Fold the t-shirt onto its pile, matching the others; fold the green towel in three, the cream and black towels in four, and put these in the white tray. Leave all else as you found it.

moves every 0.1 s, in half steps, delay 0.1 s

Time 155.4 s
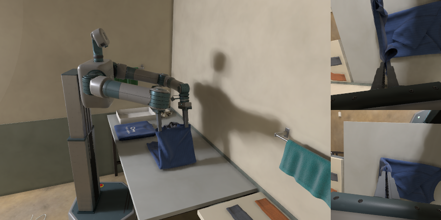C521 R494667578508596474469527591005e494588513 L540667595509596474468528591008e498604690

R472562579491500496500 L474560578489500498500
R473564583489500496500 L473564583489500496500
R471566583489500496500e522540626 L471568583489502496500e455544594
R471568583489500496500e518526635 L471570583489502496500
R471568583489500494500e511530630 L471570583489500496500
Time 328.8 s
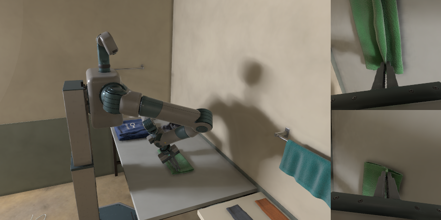C521 R526721547544588516417547470005e546609494 L505721607544588516417547470006e450651676

R493498497496500509514e501494485 L491498498496500511514
R489498496495500515500e501490482 L489496496495500515500
R487496494493500518508e501488475 L485496495494500520508
R480494494492500522500e502488467 L480496494492500522500
R474494493491500526506e501490461 L476494490491500526506
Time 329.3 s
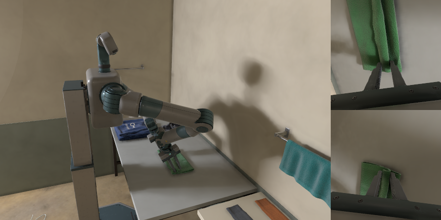C521 R525721547537592513414539468028e547608491 L503721606536592513413539469028e451649677

R465492488490500531500e498494458 L467492488490500531500
R456490484490500532508e496496460 L456490484488500533508
R448486482488500533500e496502458 L447486480488500533500
R443482480488500533508e494506460 L443480480488500533508
R452474483489500529500e494504460 L452474483489500529500
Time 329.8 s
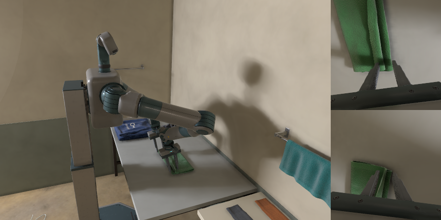C521 R517720544517598506408518466049e546607483 L495720604516598506407517466049e453646678

R463468489492500524504e495502462 L465468488492500524504
R480464494495500517500e499488472 L480464492493500518500
R491464498496500513503e501480485 L491464496496500513503
R500464500498500509500 L502464500498500509500
R505468503497500507500 L505468503497500507500
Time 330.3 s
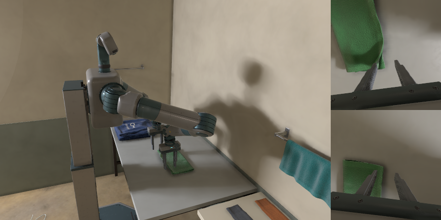C521 R512713542503600501406503466056e545606476 L490713602502600501406503466057e455643679

R505476503 L505476503
hold
hold
hold
hold
hold
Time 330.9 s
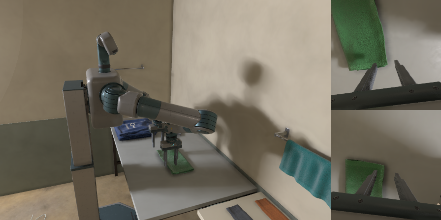C521 R513710543500600500406500466056e546602476 L491710602500600500406500466057e456640680

hold
hold
R500500500 L500500498
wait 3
R500512510503500493497 L503512493503500493497
R504526520506500487495 L510526488506500487495
R508544529508500480500 L513544483508500480500
R508556529508500478500 L515556483510500478500
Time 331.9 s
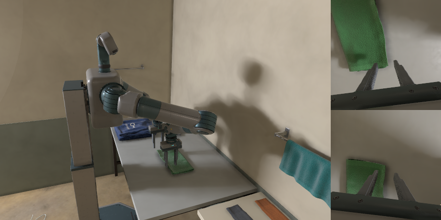C521 R514713544504600501406505466051e546607478 L492713601504600501406504466052e457643678

R507558525508500480500 L511560486508500478500
R503554518507500484500e488552523 L510554490505500483500
R502536510504500489500 L505536495
hold
L500506500502500498500
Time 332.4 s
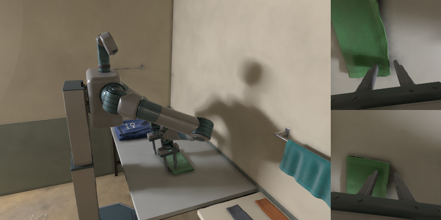C521 R515723548515599506407516466051e544616482 L495723599515599506407516466052e455649674

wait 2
L498498498
hold
R498500500 L498500498
R498502500
R500504500 L498502500
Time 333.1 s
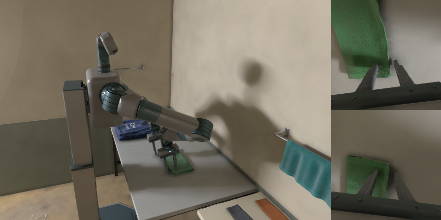C521 R515723549516599506407517466051e544616482 L495723599516599506407517466052e455649674

R500504500
R500504500
R498504498 L500500500
R498504500 L500502500
R498504500
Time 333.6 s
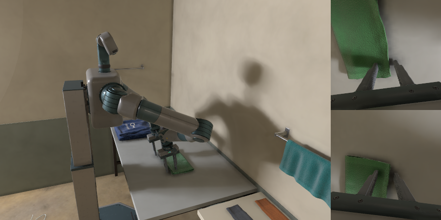C521 R515725549516599506407517466052e543617482 L495724599516599506407517466052e454649674

R500504500
R500504500 L498502498
R500504500
R500502500500500500492 L500504500500500500492
R502500500 L502502502
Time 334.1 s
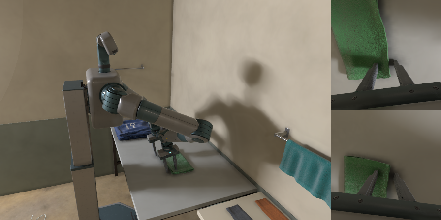C521 R515726549516599506407517466051e543617482 L495725599516599506407517466052e454650673

R504500501500500500493 L505500503500500500491
R507498503 L507498503
R509500502500500500490 L509498502500500500490
R509500504500500500490 L509498504500500500490
R509500502500500500492 L509500504500500500494
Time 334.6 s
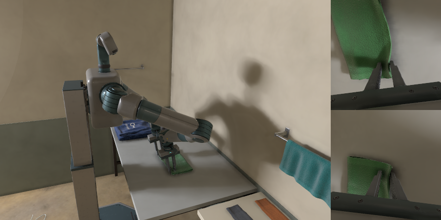C521 R517725549516598506408518466027e543617482 L496725599516599506407517466026e455649674

R509500502 L509500504
R509500502500500500493 L509500504500500500491
R511500502 L509500504
R511500502500500500493 L509500504500500500495
R511502502 L511500504
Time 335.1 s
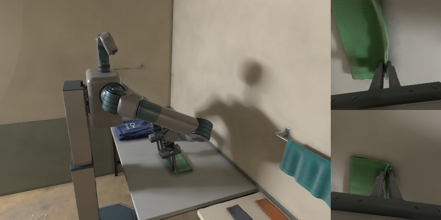C521 R518725550517598506408518466015e544616483 L498725600516599506407517466012e455649674

R511502502500500500495 L509500504
R510502500500500500495 L509500504
R508502500 L507500503
hold
L502502502
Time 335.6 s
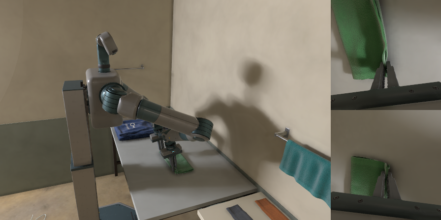C521 R520725551516598507408518466008e544615482 L500724601516599506407517466008e456648674

R500502498
hold
hold
R502484498500502498500 L505482503502500498500
R504466499 L511464506501500496500
R508446500499502496500 L520446508503500493500
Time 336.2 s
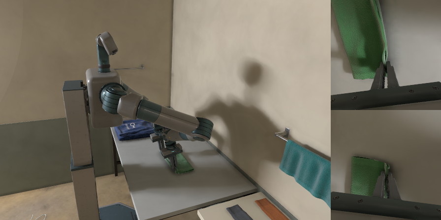C521 R521724551517598507408518466008e544615482 L501724601516598506407517467008e456648674

R511434504501500494500 L524434508503498493500
R518424507499500496500e514442499 L529424511
R528416509e515430501 L535416514500500500500
R541406514498500502500e516412497 L544406516498500502500
R550400517499500504500 L548400519499500504500
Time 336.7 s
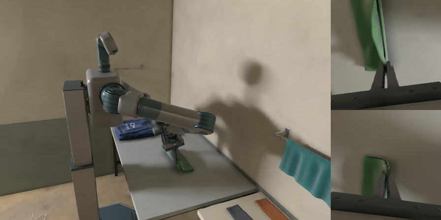C521 R525710552519598506408520467008e546606481 L507710603519598507408520466007e460642676

R550390519499500504500 L546390518499500504500
R544384516497500505500 L541386514499500504500
R535382514497500505500e503404493 L535382512499500504500e529454505
R529382511e500408492 L529382511499500504500e538428507
R524386510498500502500e497414486 L522386510
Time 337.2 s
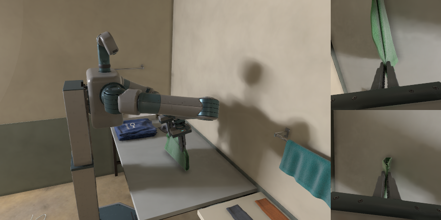C521 R535686556515599505407516466008e548584479 L516686607516599505407517466007e468628679

R520392508498500502500e494424491 L518392509500500502500
R513404506e494434489 L513402504e530422508
R509414504498500502500e492442491 L509412502498500502500e526418507
R504424501 L504422501e522424506
R502434502498500502500 L502434502
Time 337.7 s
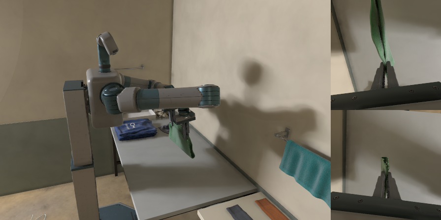C521 R538667557514599504407515466008e547570477 L519666608514599505407515466007e474611681

R500454500 L500454500500500502500
R498474500
hold
L498496500
hold
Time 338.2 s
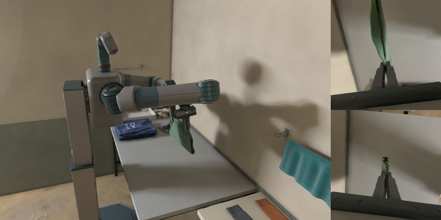C521 R538661557513599504407514466008e546567476 L520661608514599505407514466007e475607681

hold
hold
hold
hold
hold
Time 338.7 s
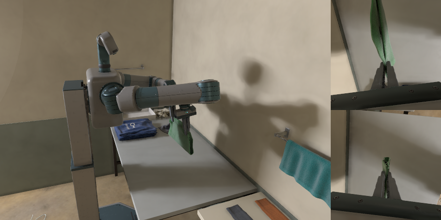C521 R538661557513599504407514466008e546566476 L520661608514599505407515466007e475607681

hold
hold
hold
hold
hold
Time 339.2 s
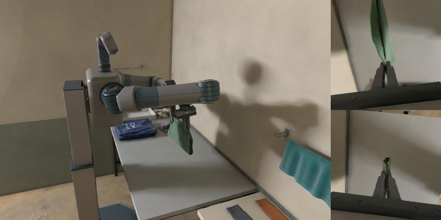C521 R538661557513599504407514466008e546567476 L520661608514599505407515466007e475607681

hold
hold
hold
hold
hold
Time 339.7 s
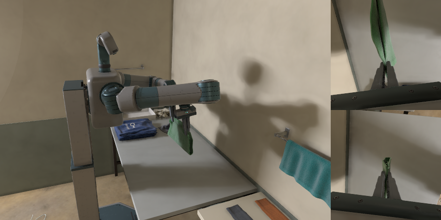C521 R538661557513599504407514466008e546567476 L520661608514599505407515466007e475607681

hold
hold
hold
hold
hold
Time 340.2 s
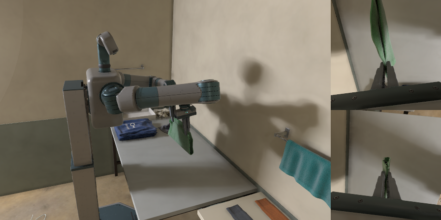C521 R538661557513599504407514466008e546567476 L520661608514599505407515466007e475607681

hold
B500500501
B501502505
B503506514
B505510523
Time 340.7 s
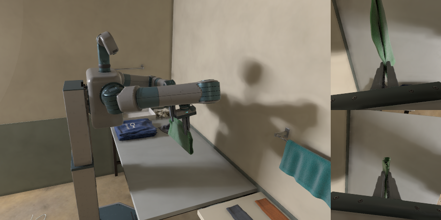C521 R538661559513599504407514465008e546567477 L519661609514599506407515465007e475607681

B507513532
B509516541
B511520549
B512523556
B513525562
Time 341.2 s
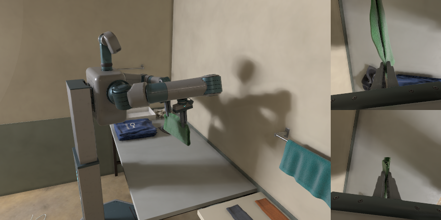C521 R536661589512599506413514452008e555567506 L509661636512599507414514451007e456607698

B514527567
B514530572
B515532576
B516532579
B516533580
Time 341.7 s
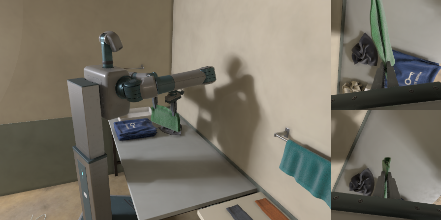C521 R520661640510599509430514430008e561567563 L481661679510599510430514430007e415607724

B515533580
B515533579
B515531578
B515530575
B515529571
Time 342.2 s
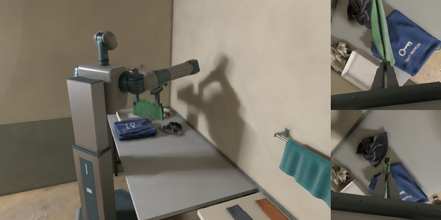C521 R486661690507599512454514412008e548566629 L438661715507599513454514412007e361607738

B514527565
B512524559
B511521553
B509518546
B508515537
